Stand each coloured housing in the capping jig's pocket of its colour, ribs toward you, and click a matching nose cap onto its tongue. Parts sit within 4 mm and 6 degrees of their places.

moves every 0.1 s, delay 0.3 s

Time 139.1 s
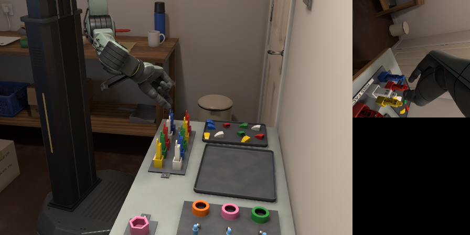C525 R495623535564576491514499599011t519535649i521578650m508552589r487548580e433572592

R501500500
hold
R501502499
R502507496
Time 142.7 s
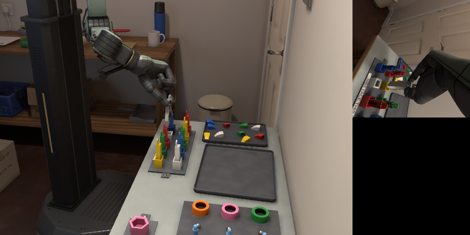C525 R496615532549578460564499576003t519541648i522572650m508554575r487551567e427576611

R503500503500532499500
R503501502500527499500
R503501501499522499500
R502502500499520499500
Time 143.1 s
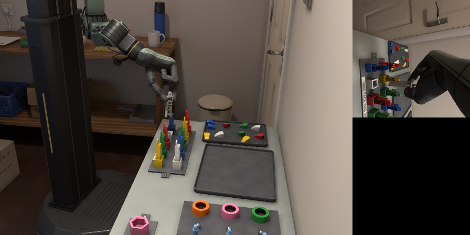C525 R497613532522578441594498534003t519541648i522572650m508554575r487551567e420576629

R502502500499519499500t503515495
R503502501499518500500
R503501501499517500500
R502501500499517499500
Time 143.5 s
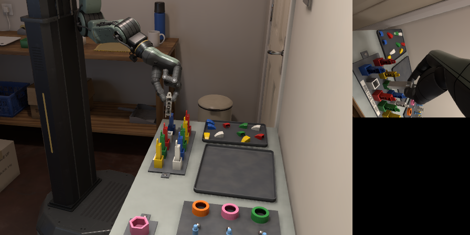C525 R497614532503577437600497502003t520541648i522572650m508554575r487551567e415575634

R502501499500517499500
R503502499500517500500
R503502500499518500500
R503501499499519500500
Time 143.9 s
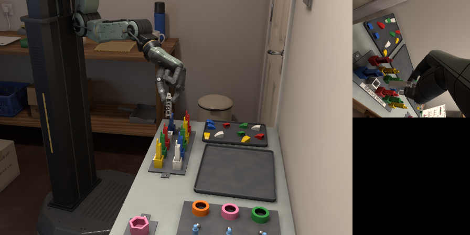C525 R497614532487577438597496475003t520541648i522572650m508554575r487551567e412575631

R502501499500520500500
R503502498500524499500
R503502498499528499500
R503502497499532500500
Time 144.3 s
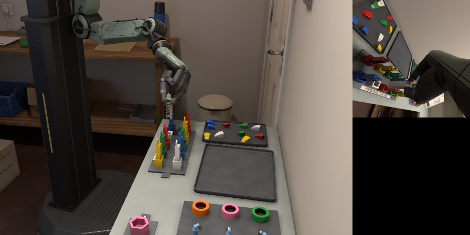C525 R497615532470577443586496449003t520541648i522572650m508554575r487551567e416576625

R504504496500535500500
R504506496500536500500
R503509496500537500500
R501512496500536501500
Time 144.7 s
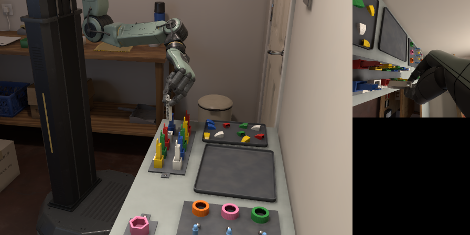C525 R498616532448577463552494415003t520541648i522572650m508554575r487551567e432576616

R500514496500532501500
R500515496500526500500
R500514498500517500500
R500509499500509500500
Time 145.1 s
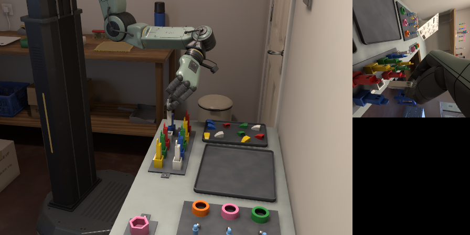C525 R498622531436576494501493400003t520541648i522572650m508554575r487551567e454571604

R500504500
hold
R500500500500500500500
hold
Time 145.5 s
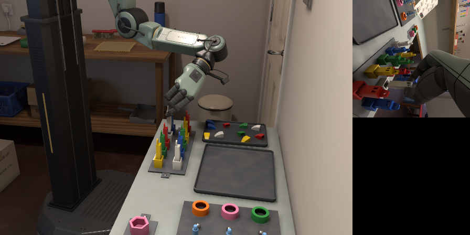C525 R498626531436576505484493402003t520541648i522572650m508554575r487551567e462568599

hold
R499500499
R498501499
R499503500
R500505500
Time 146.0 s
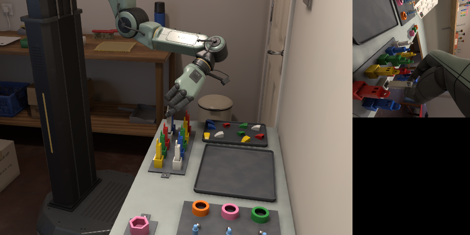C525 R498626531436576505484493402003t520541648i522572650m508554575r487551567e462568599

R500506500
R500507500
R500510500501500500500
R500511500
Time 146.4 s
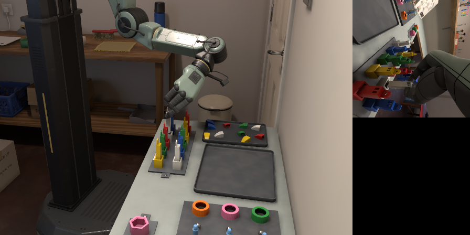C525 R497628531436576505484493402003t520541648i522572650m508554575r487551567e462568599

R500512500
R501511500
R501507500
hold
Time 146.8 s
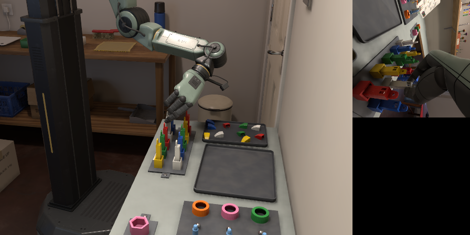C525 R497632531435576505484493402003t520541648i522572650m508554575r487551567e463567598

hold
R499500500
hold
hold
